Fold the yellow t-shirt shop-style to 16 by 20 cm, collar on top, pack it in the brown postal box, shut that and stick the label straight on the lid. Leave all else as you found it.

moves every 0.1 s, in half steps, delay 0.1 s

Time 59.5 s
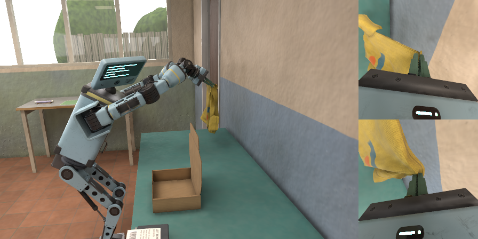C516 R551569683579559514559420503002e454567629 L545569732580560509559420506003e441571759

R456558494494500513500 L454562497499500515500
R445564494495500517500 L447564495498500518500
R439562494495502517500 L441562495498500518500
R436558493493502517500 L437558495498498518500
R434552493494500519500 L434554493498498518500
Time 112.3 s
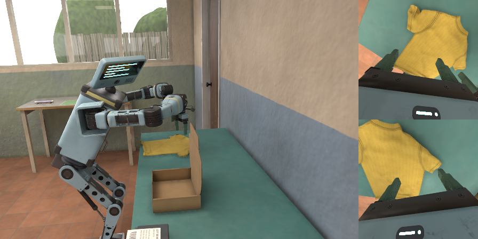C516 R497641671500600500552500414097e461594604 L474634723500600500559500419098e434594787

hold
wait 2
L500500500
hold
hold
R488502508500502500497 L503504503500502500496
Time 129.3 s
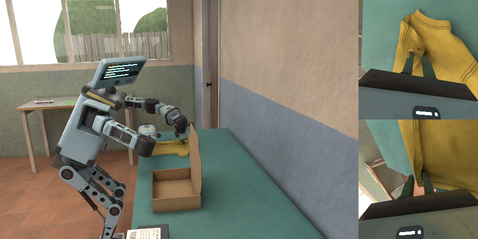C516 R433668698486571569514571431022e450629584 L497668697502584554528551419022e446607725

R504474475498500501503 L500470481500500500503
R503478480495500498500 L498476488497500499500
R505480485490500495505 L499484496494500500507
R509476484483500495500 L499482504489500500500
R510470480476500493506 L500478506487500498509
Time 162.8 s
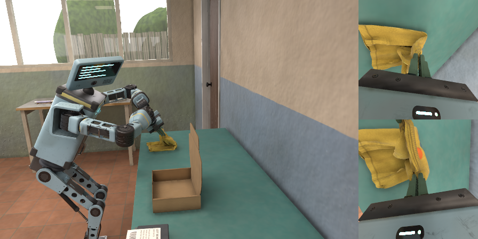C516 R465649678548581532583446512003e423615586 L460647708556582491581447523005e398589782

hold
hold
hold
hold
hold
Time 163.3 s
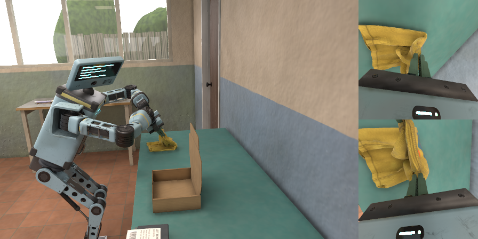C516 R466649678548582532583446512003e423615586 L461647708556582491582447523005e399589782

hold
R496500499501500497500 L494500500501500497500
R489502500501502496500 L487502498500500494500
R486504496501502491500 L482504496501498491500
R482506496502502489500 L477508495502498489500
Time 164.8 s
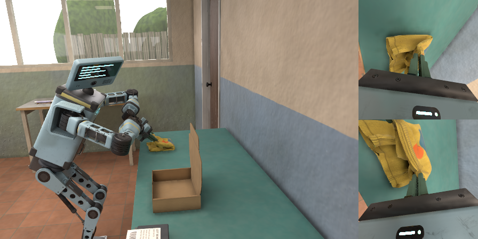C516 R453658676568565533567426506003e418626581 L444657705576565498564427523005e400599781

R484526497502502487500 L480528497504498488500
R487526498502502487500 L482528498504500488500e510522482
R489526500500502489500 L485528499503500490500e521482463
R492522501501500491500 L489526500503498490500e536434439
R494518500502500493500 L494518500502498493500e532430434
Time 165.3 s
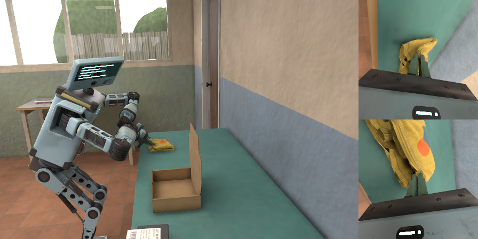C516 R449664676575558533560420504003e416632581 L440664705582558500556420521005e403602776

R496514499500500494500 L496514501502498495500e522452448
L497508503e511476471
R500502500 Le504490488
hold
hold
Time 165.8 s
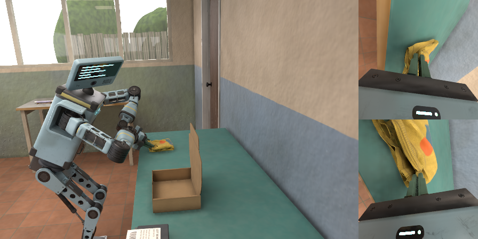C516 R448667676577555533557418504003e415635581 L439667705584554501553418520005e408591764

hold
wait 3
R500502500500502500510 L500502500500500500510
R500504500500502500519 L500504500500500500517
R500502500 L501500502
R498498501 L500496500
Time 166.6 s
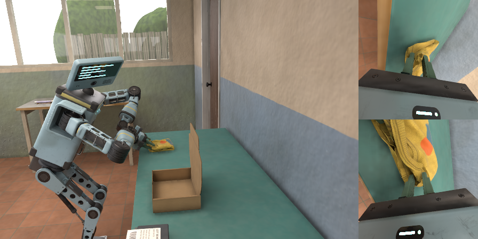C516 R448667676577555533557418504022e415635581 L439667705584554501553418520022e408591764

R491494499 L493496498
R484494497 L484496497
R478494493 L476494493
R472492493e501496496 L470490493500500500503
R468486494500500500503 L468484492
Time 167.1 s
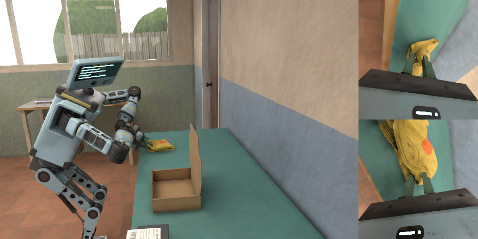C516 R444666675577555533557418504022e414635581 L435666704584554501553418521022e408591764

R468480494500498500507 L468480492500500500504e504494486
R479480495500498506500 L480482497499500504500e500480500
R492480494498500511509 L492480503500500511510
R497474492495500517500 L496474506498500518500
R497466492495498523512 L494468508495502523512
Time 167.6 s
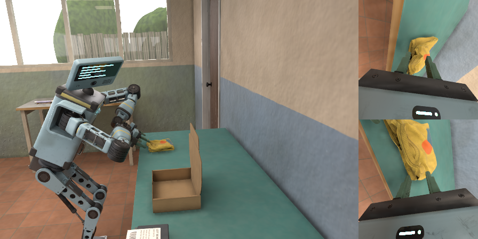C516 R439661673574559533561421505038e415633580 L429660703581559501558421521039e408587763

R496460489495498527500 L494460508495504527500
R496456489493498530511 L495456510493504530511
R497456491492498530500 L500456511492502530500e450442551
R500460494489498529507 L507460513490504531507e447450548
R508468499489498529500 L519464512487506530500
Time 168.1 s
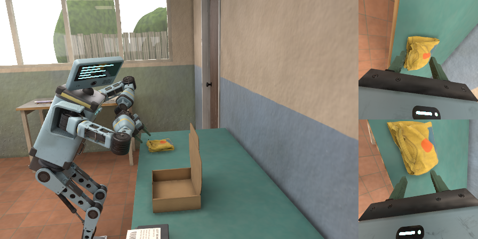C516 R438649670555578529579440511067e419623579 L428649706562578495577440523068e398573777

R516472503487498530508 L533468516485506529508
R517478507485500529500 L540472518484506527500
R519478506486500526507 L543472519483506525507
R519478506486500526500 L542472517483506525500
R519478506484500527508e516462539 L542472517483506525507
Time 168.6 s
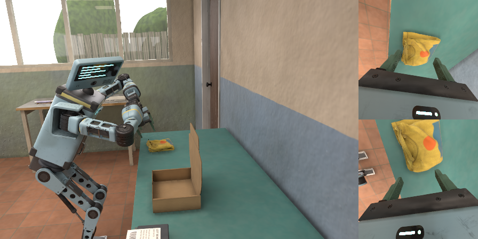C516 R443642671532593518592465517083e424614586 L438641711540589480590466525084e386569789

R520476508484500527500e514450535 L543472519481508526500
R520476508486500526506e512444534 L540472518481508526506
R519476506486500526500e509450537 L538472517485506524500
R516480503488500521503e506454534 L532476514486506522503
R511484502491500516500e503462527 L525480510489504517500
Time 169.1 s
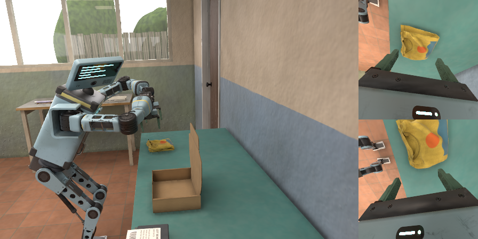C516 R448636673507600504598492520100e427601597 L450633716517592464597492523100e386573791

R507490502493500511500e502474518 L517488507493504511500
R503494503e501486508 L510494503496502506500
R503498501501500502500 L503498501
hold
hold
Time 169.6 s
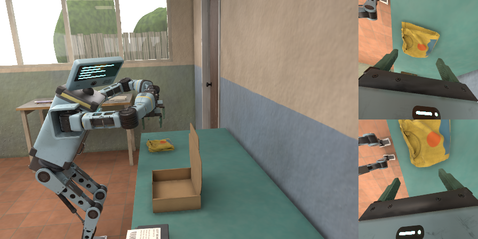C516 R450634673500600501598500521100e428595601 L453630717509591459598500521100e389576790

R497508499503500501492 L494510494504500499494
R493520498507500502476 L485520486506500500481
R490532497513500502500 L476532479511500502500
R488542496516500503474 L467542473514500504480
R486550496518500504500 L463550466516500503500e515488478
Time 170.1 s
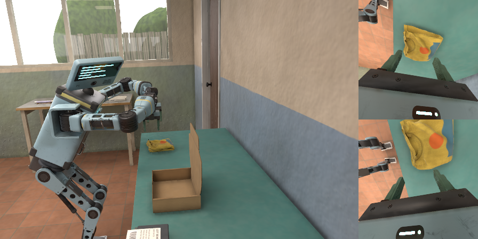C516 R448640673498600509598500521062e427601595 L448637713508594466598500521067e390575787

R485554499518498504484 L458554466516500503482e519484470
R487554500516498503500 L461558467516500503500
R492556501511500502496 L469562471514500504493
R497552503 L480564479510500503500
R499548504 L492562488504500501497
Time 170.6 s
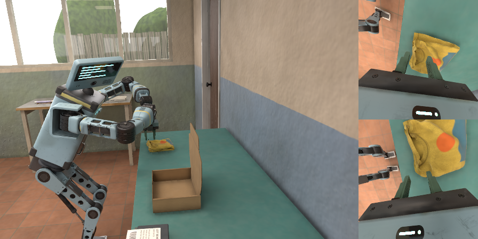C516 R445654673495598521598500521042e425611589 L439651705505597478598500521043e395574780

R499536504 L498548494
R499526503 L499534496
R500512500 L499518498
R500504500502500499497
hold
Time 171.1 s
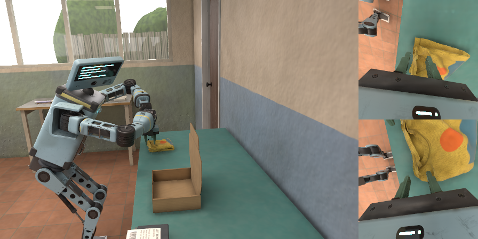C516 R445661674495597522598500521041e424616588 L438661704505598479598499521040e399579777

R500500500500500500500
hold
hold
R501514502 L500512500
R501528504e499506503 L500526500
R501534504 L497532499
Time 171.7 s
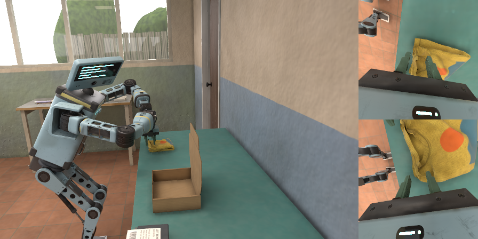C516 R444663674495598522598500521039e424616589 L438663704505598479598499521040e399579777

R502530506 L497530499
R499526504 L497524499
R501516502 L500518500
R501508502 L500510500
hold
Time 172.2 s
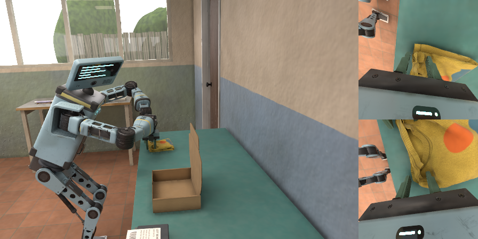C516 R445670675495597522598500522039e423619590 L438670703505598479598499521040e401583777

hold
R499500498500500500489 L500500500500500500488
hold
hold
hold
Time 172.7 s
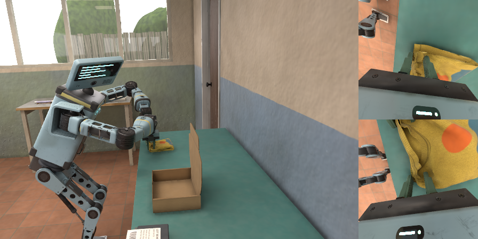C516 R445670675495597522598500522028e423619589 L438670703505598479598499521029e401583777

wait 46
R500500500500500500488 L500500500500500500490
L500500500500500500490
L500500500500500500490
L500500500500500500497
hold
hold
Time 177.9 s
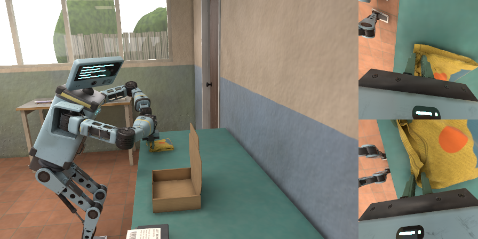C516 R445670675495597522598500522016e423619589 L438670703505598479598499521016e401583777

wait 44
R500500500500500500492 L500500500500500500492
R500500500500500500492 L500500500500500500492
R500500500500500500495
L500500500500500500495
hold
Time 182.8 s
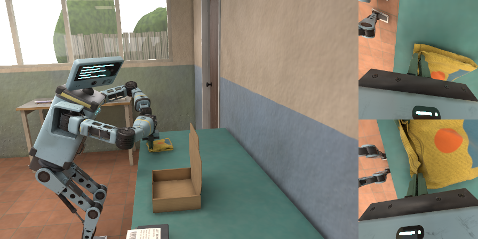C516 R445670675495597522598500522002e423619589 L438670703505598479598499521006e401583777

hold
hold
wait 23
R502492499499500498500 L500492500499500498500
R503484501501502496500 L500484500501500496500e496480499
R505474502502502493500 L503476501502500493500
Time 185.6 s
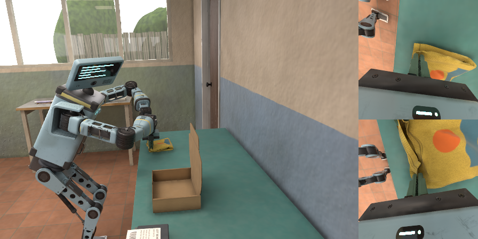C516 R445669675496598522598499521002e423619589 L438669703506597478598498521003e401583777

R507468502503502490500 L506468500501500491500
R511462502502502489500 L511460502501498491500
R514458504502500489500 L514458504502498489500
R518458504502500489500 L518458504502498489500
R520460503502502489500 L523460505502498489500
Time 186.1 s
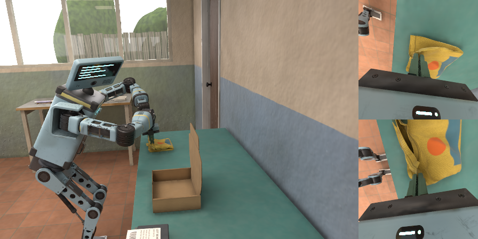C516 R448658676507597524597488520002e424614588 L441658704516597480597488522003e398574778

R525462506502502489500 L527462505502498489500
R528466507502502489500 L530464507502500489500
R530470507503502490500 L532468508503500490500
R534472507503500490500 L536470506503498490500
R537476508501500491500e506480511 L539474508501498491500e499486492
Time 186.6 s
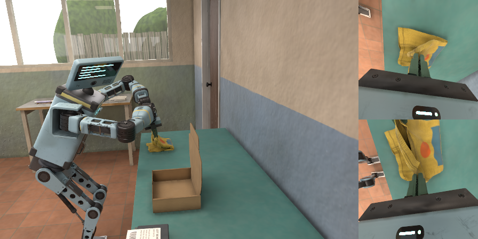C516 R455649677516595526596479518002e425610589 L449649706525595483595479523003e396571778

R539478508502502493500e504482511 L539478508502500493500
R534482507502502493500e504486511 L537482508502500493500
R532486508 L534484507
R525490506501500496500 L527490505501500496500
R518492504 L520492503
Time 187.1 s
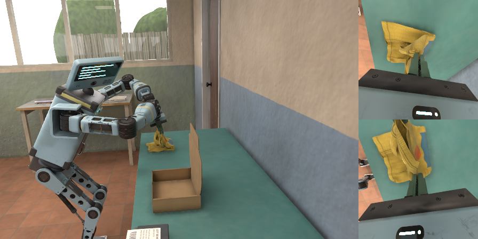C516 R466644679522594527595473517002e427605593 L459643708531594484594473523003e397569776

R509496501 L510496503
L503498501
R500500500
hold
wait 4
B505501500
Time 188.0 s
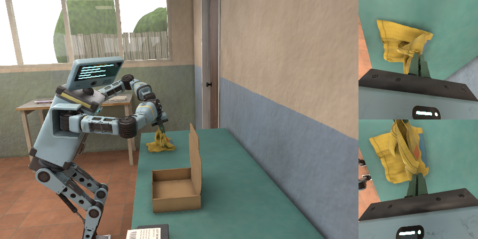C516 R467644679522594527595473517002e427605594 L460643708531594484593473523003e397569775

B517502500
B533503500
B546504500
B553505500
B554506500
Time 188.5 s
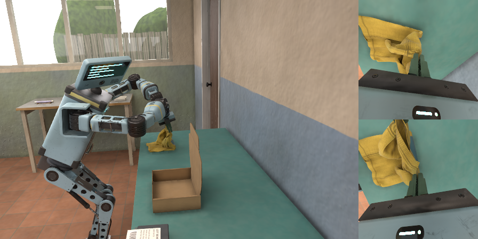C516 R482644683522594527595473517002e439605596 L476643711531594484593473523003e409569778

B548505500
B538504500
B525503500
hold
hold
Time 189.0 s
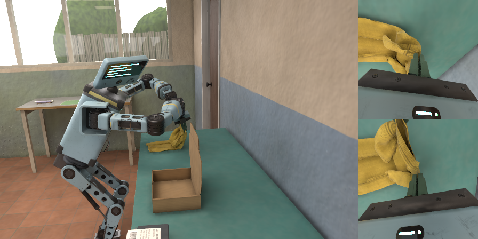C516 R504644687522594527595473517002e463605602 L498644716531594484594473523003e433570783

hold
hold
L504504501
hold
hold
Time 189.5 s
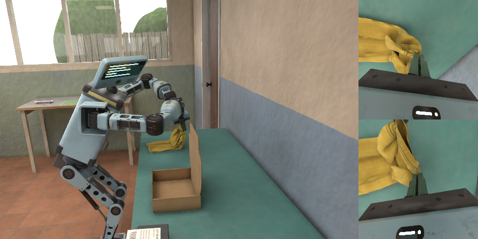C516 R502644687522594527595473517002e462605602 L496643716531594484593473523003e433570783

hold
hold
hold
R507504502 L507504502
R511506502 L514506504
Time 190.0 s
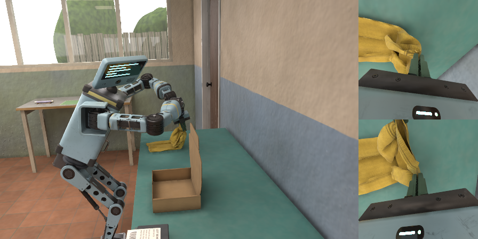C516 R503644687522594527595473517002e462605602 L496643716531594484593473523003e433570783

R518512504501500502500 L521510505499500503500
R525516506501500504500 L527514505
R530520507 L532520506501500502500
R530522507499500503500 L534522507501500502500
R530524507499500503500 L534524507499500503500
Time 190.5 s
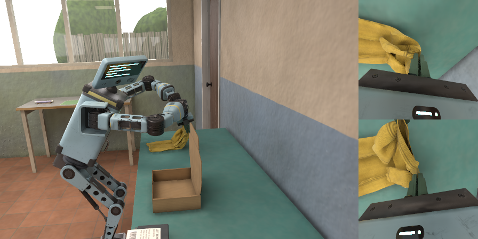C516 R509648689520594527595475517002e463607605 L503647717529594484594475523003e435573781

R530524507499500504500 L532526508499500503500
R527528505 L530528507499500504500
R525528506499498503500 L530528507499500504500
R525530506499498504500 L528532507499500503500
R524530507499500504500 L525532506499500503500
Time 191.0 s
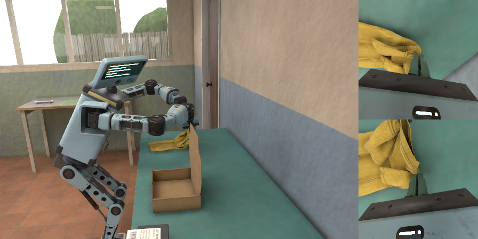C516 R516655690516595526596479519002e463609612 L512655719525595483595479523003e440581777

R523532505499500503500 L525534504499500504500
R520532503499500503500 L523534505499500504500
R518536504499500504500 L520536503
R517536505 L521536505499500503500
R514534504501500502500 L518534504
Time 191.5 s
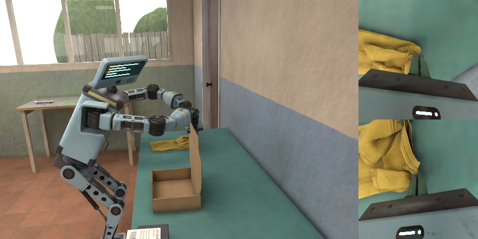C516 R522666692512596526597483519002e462613622 L518665721521596482596483523003e444591771

R513530502 L514530504
R510524503498500501500 L509524501500500500500
R505518502498500501500 L506518500
L504510501
hold
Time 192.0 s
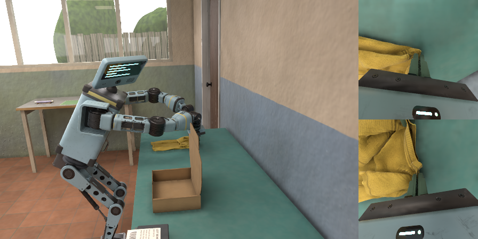C516 R525671692511596525597484519002e462615627 L521671721520596481596484523003e445596769

hold
hold
R502504499500500500518 L500504500501502502517
L503506501
R507504502501500497500 L507504502501500497500
R514502504502500493500 L514502504502500493500
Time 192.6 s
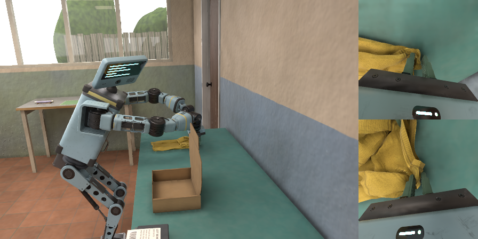C516 R525672692511596525597484519020e461616627 L521672721520596481596485522020e446597768

R521502505501500491497 L521504505501500491500
R525502506501502491500 L525504506501498491500
R528500507503502490500 L527504505502498489500
R527498505504502488500 L527502505504498486500e504498492
R523494505502502489500 L523498505503500490500e503494490
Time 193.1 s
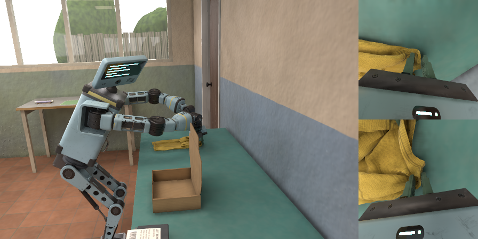C516 R530672693518595527596477518017e461615630 L526672723527595483595477523020e446597767

R516486503500500494506 L516490503502500493504
R507466502501500497500 L509468501
R498450501502500499506e507472485 L500450500499500498508
R492458496500500500500 L489452500499500503500
R489472493499500503506 L481460500499500504511
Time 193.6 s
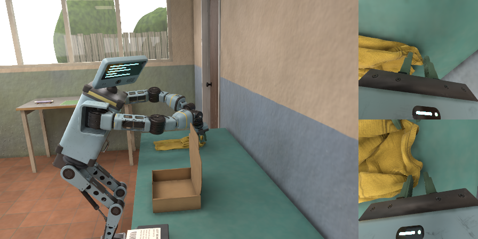C516 R534665694523593528594471517027e462612629 L530665723533593484593471523029e446593767

R487476492498500505500 L475456500500500506500
R484466491499498504508 L466442501499502509512
R478458486500498506500 L455436499499508509500
R475454483498500507509 L448440497501516508504
R473454482496502508500 L450458496504524505500
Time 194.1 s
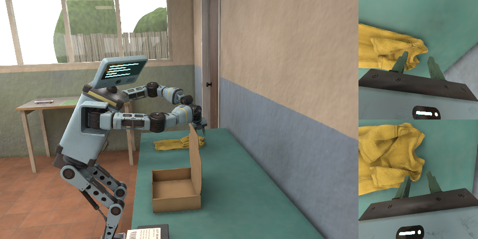C516 R529656691520594528595475518041e463608623 L522651723527595483595477521052e442584773

R471460483496506508505 L456476494504530501504
R466468482496510508500 L459486493504532501500
R463474479496514508504 L459488493504532501504
R463480479496516508500e500486468 L459488493504532499500e483488519
R466486480496518508505 L459486493504532499504e486482515
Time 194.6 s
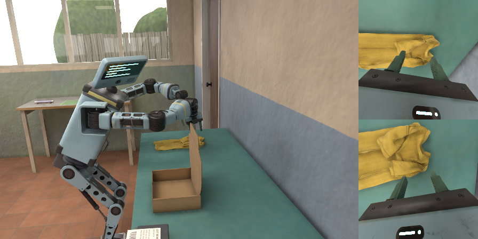C516 R521646686515596523598482511059e464604615 L509643722520596481597478493064e438579780

R466488482496518508500 L460488495504532501500e486486515
R466488482496518506504 L460488495504530501504e489496517
R466488480494518506500 L460488495504530501500e489498517
R466488482494518506505 L459488493504532499504e489490512
R468488481496518506500 L459488493506532498500e489492512
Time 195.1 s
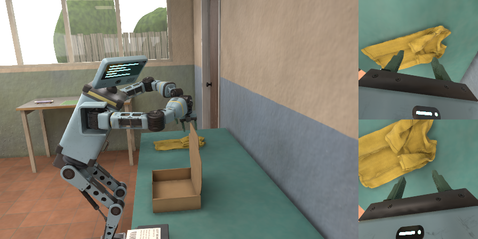C516 R511642681513598517599488495068e463601608 L498640720515597479591478464072e434576785

R466488482496516506504 L460488495506532500503e489494512
R466490480496518508500 L460488495504532501500e488492513
R466488482496518508504 L460486495504532499504
R464488483496518506500 L458488496504532501500
R464486483496518506505 L459486493504532501504
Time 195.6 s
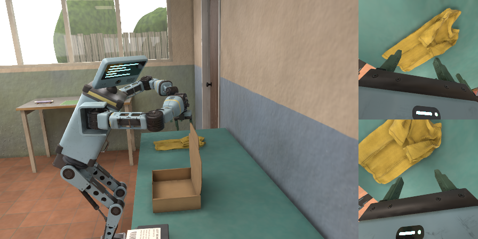C516 R502639676510599511597493478081e463600602 L487636719510597480575479437083e431574788

R466488480496518506500 L460486495506530498500
R466488480494518506504 L460488495506530498504
R466488482494516508500 L458488496504532501500
R464488483496516508504 L458488496504532501504
R464488483496518506500e496478482 L460488495504532499500
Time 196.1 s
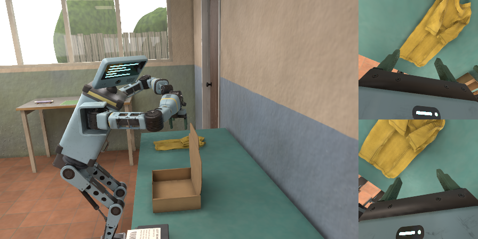C516 R491635670505600505592497460094e462598597 L474632717505598482550482415095e428572791

R466488482496518506504e493466481 L460488495504532499503e492490503
R469488483496516506500e494474483 L463488496504528501500e494486500
R471490485496514506500 L469488496504524501500
R477494489498512505500 L475492496504520501500
R485494493499508503500e496488489 L482494498502514499500
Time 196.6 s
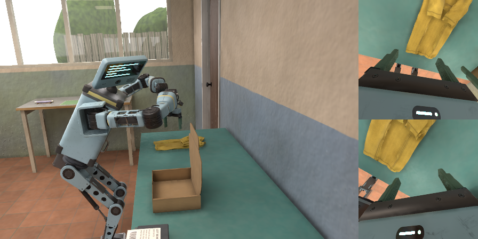C516 R483632666501600501585499448098e460593594 L465629716502599485527485405098e427570791

Re497488492 L491498499500508500500
R497498499 L498500501500502500503
hold
hold
L500500500
